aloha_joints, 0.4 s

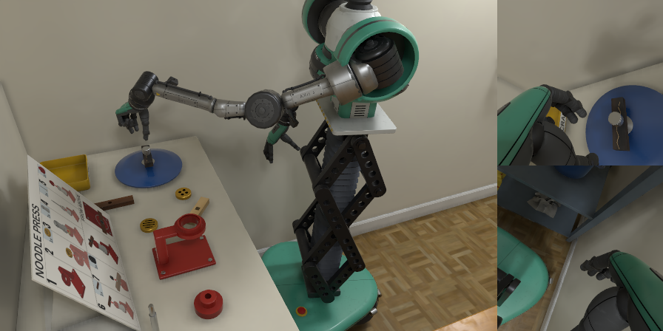R joints -49 2 -2 126 0 -65 0, 134 -198 820, -42 -1 -91, 91 3 -42, 96, tips 15 -12 123, 21 106 124, 4 106 125, -13 107 122, -28 104 102. L joints 59 -3 -26 43 40 -67 -32, 640 -2 1059, -1 0 -100, -64 77 0, 50, tips 15 -14 124, 24 -79 126, 6 -79 125, -10 -40 66, -21 -39 59. Torso joints 431. Base. Camera 407 1110 1711, -8 -81 -58, -100 9 1
[1.035, -0.056, -0.458, 0.749, 0.697, -1.175, -0.562, 0.52, 0.015, -0.014, 0.124, 0.024, -0.079, 0.126, 0.006, -0.079, 0.125, -0.010, -0.040, 0.066, -0.021, -0.039, 0.059, -0.855, 0.027, -0.032, 2.203, -0.007, -1.134, 0.007, 1.00, 0.015, -0.012, 0.123, 0.021, 0.106, 0.124, 0.004, 0.106, 0.125, -0.013, 0.107, 0.122, -0.028, 0.104, 0.102, 0.431, 0.000, 0.000, 0.000]

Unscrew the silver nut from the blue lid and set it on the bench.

[1.034, -0.056, -0.458, 0.749, 0.697, -1.175, -0.562, 0.52, 0.015, -0.014, 0.124, 0.024, -0.079, 0.126, 0.006, -0.079, 0.125, -0.010, -0.040, 0.066, -0.021, -0.039, 0.060, -0.854, 0.027, -0.032, 2.202, -0.007, -1.135, 0.007, 1.00, 0.015, -0.012, 0.123, 0.021, 0.106, 0.124, 0.004, 0.106, 0.125, -0.013, 0.107, 0.122, -0.028, 0.104, 0.102, 0.431, -0.001, 0.010, -0.107]
